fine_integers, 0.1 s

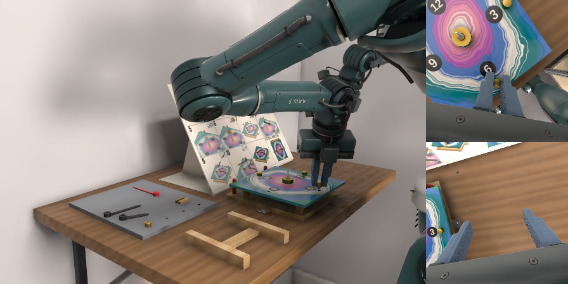R 366 -229 133, 32 0 -95, 6 -100 2, 76. L 270 -11 67, 22 -24 -94, -74 -67 -1, 11. Base. Camera -147 773 354, 67 -71 -23, -72 -69 0
36587,-22919,13310,30873,915,5133,7596,27023,-1141,6690,27195,-12109,4617,1150,0,0,0

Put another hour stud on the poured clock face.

36587,-22915,13312,30874,916,5135,7596,27020,-1281,6190,27187,-12106,4619,0,-5,17,1
